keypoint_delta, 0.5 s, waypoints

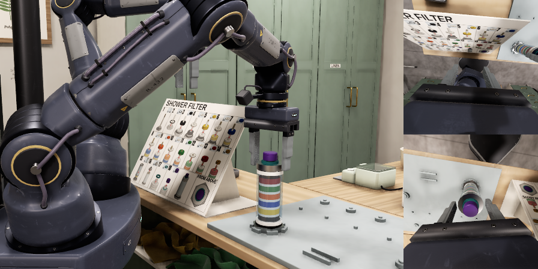R 148 202 956, 0 100 0, -74 0 68, 69. L -41 41 1191, 0 100 0, 57 0 -82, 59. Base. Camera 365, 0 15 99, 100 0 0

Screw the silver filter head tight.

R499499500468500531536501468 L500500500500500499500500499 B500500500
